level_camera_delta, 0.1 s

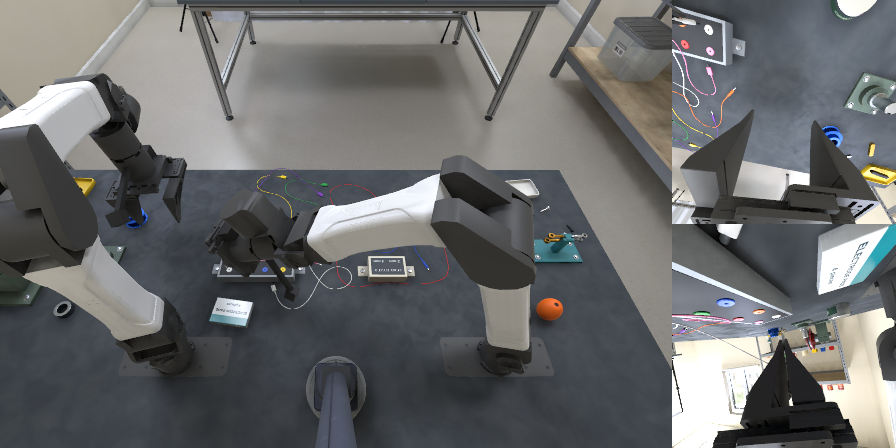R -214 567 309, -81 54 23, -30 -4 -95, 4. L -360 522 385, 5 100 0, -100 5 -4, 75. Head 0 54. Camera 635, 0 81 58, 100 0 0

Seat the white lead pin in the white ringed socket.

R500501500500500500496 L500500500 E500500
